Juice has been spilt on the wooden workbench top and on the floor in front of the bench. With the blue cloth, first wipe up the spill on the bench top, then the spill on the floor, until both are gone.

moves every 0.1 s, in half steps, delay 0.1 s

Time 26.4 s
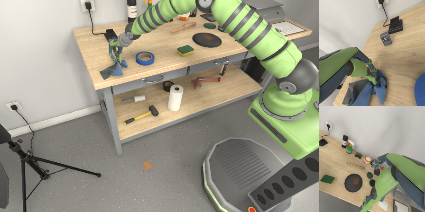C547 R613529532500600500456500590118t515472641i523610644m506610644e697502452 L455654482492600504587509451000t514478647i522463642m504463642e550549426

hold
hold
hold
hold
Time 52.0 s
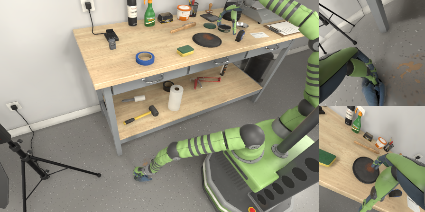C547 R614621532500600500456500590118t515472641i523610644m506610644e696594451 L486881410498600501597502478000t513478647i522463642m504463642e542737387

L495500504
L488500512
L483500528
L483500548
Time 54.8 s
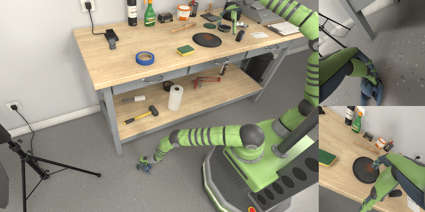C547 R613621532500600500456500590118t515472641i523610644m506610644e696594451 L494881430498600501597503478000t513478647i522463642m504463642e546736408

L466502398
L464502411
L463500429
L464500449
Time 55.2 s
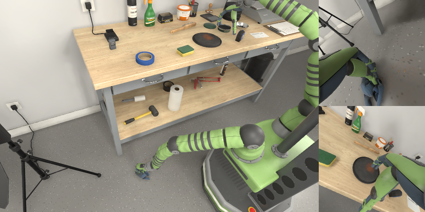C547 R613621532500600500456500590118t515472641i523610644m506610644e696595451 L488881415498600501597502478000t513478647i522463642m504463642e543736396

L469500468
hold
hold
hold
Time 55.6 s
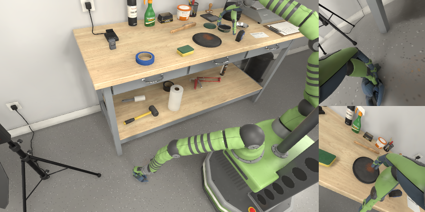C547 R613621532500600500456500590118t515472641i523610644m506610644e696595451 L484881410498600501597502478000t513478647i522463642m504463642e543738391

hold
hold
L495502507
L491502518
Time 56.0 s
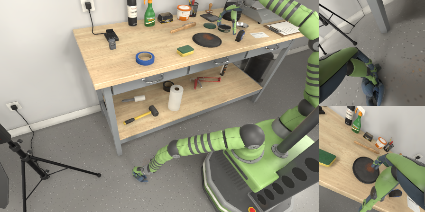C547 R613621532500600500456500590118t515472641i523610644m506610644e696594451 L484881410498600501597502478000t513478647i522463642m504463642e543738391

L489500537
L491500555
L500500578
L507500592
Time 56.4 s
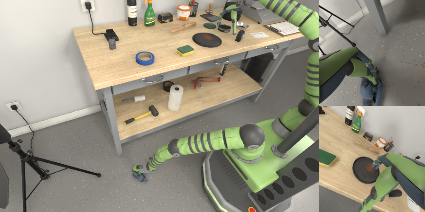C547 R613621532500600500456500590118t515472641i523610644m506610644e696594451 L482881415498600501597502478000t513478647i522463642m504463642e544739394

L518502607
L524502615
L533502619
L540502620
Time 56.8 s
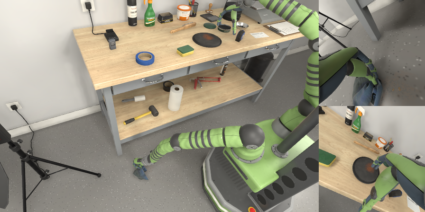C547 R614621532500600500456500590118t515472641i523610644m506610644e696594451 L484881430498600500597502478000t513478647i522463642m504463642e548740404

L546502618
L552502608
L558502588
L563502565
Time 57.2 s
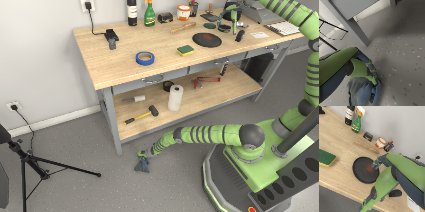C547 R614621532500600500456500590118t515472641i523610644m506610644e696594451 L490881447498600501597502478000t513478647i522463642m504463642e553741417

L562502546
L556502533
L546502518
L535502503
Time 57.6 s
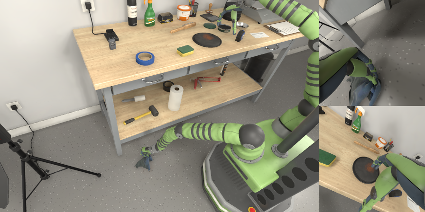C547 R614621532500600500456500590118t515472641i523610644m506610644e696594451 L498881455497600501597503478000t513477647i522463642m504463642e555739424

L528502480
L521502456
L515502430
L507502410
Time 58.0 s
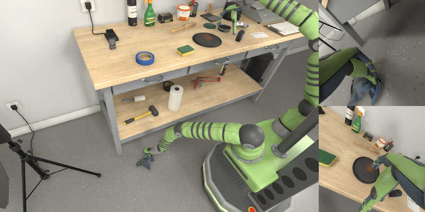C547 R614621532500600500456500590118t515472641i523610644m506610644e696594451 L502881452497600501597503478000t513477647i522463642m504463642e554737425

L498502394
L489502385
L482502380
L476502381
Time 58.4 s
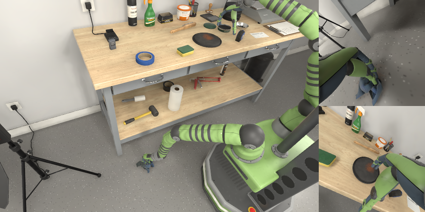C547 R614621532500600500456500590118t515472641i523610644m506610644e696594451 L501881436497600501597503478000t513477647i522463642m504463642e548734417

L471502385
L466502392
L463502405
L461500419
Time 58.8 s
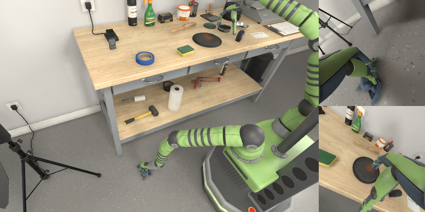C547 R613621532500600500456500590118t515472641i523610644m506610644e696594451 L496881419498600501597502478000t513478647i522463642m504463642e544734405

L461500441
L461500461
L472500478
L483500488
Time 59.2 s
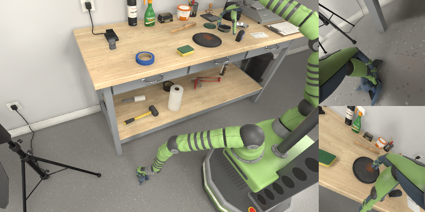C547 R613621532500600500456500590118t515472641i523610644m506610644e696595451 L490881410498600501597502478000t513478647i522463642m504463642e542735397

hold
hold
hold
hold
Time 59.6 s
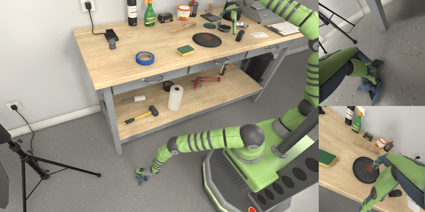C547 R613621532500600500456500590118t515472641i523610644m506610644e696595451 L489881409498600501597502478000t513478647i522463642m504463642e542735395

hold
L491500513
L484500528
L481500552
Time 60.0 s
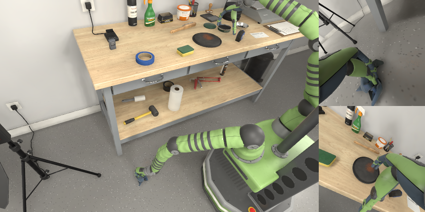C547 R613621532500600500456500590118t515472641i523610644m506610644e696594451 L488881409498600501597502478000t513478647i522463642m504463642e542736395

L487500573
L496500597
L506498617
L517498632
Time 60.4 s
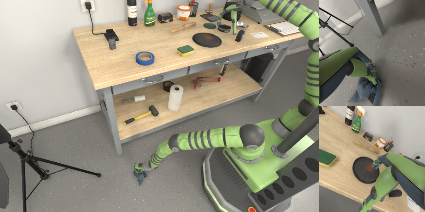C547 R613621532500600500456500590118t515472641i523610644m506610644e696594451 L486881420498600501597502478000t513478647i522463642m504463642e545737401

L527498638
L536498638
L542498628
L549498610
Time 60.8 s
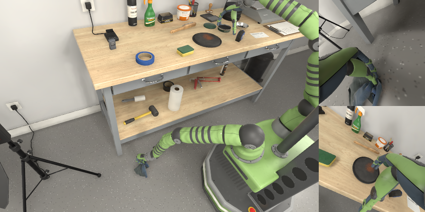C547 R614621532500600500456500590118t515472641i523610644m506610644e696594451 L489881440498600501597502478000t513478647i522463642m504463642e551739415

L553498587
L552498562
L547498537
L530498503
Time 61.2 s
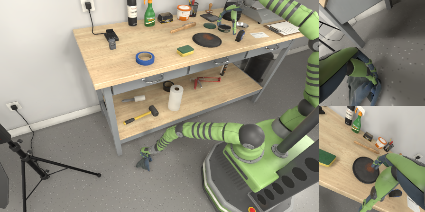C547 R614621532500600500456500590118t515472641i523610644m506610644e696594451 L497881454497600501597503478000t513477647i522463642m504463642e556739426

L509498469
L490498434
L478498408
L470496392
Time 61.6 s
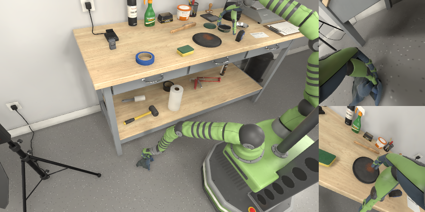C547 R614621532500600500456500590118t515472641i523610644m506610644e696594451 L499881449498600501597503478000t513478647i522463642m504463642e555737426

L470496388
L468496387
L469496386
L469494386
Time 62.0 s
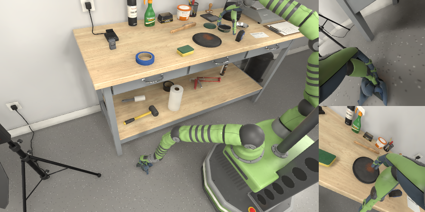C547 R613621532500600500456500590118t515472641i523610644m506610644e696594451 L494880432497600501597503478000t513478647i522463642m504463642e548736415

L470494388
L469484390
L468470393
L471446407499500498500
